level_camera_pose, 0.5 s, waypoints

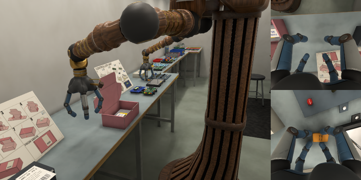R 99 541 2078, 0 100 0, 5 0 -100, 47, tips 0 -32 177, 36 -3 178, -3 35 178, -32 0 176. L -256 377 865, 1 100 0, 32 0 -95, 84, tips 0 52 179, 52 0 179, 0 -52 179, -52 0 179. Base. Camera 1362, -1 31 95, 100 4 0
R525635769500600500505500400047t500500500i500500500m500500500r500500500 L436594466501600500532500405084t500500500i500500500m500500500r500500500 B500500500

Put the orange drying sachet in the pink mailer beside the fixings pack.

R525632770500600500505500400052t500496502i500506502m505501501r497500503 L436594466499600501533501406085m500499500 B501500500
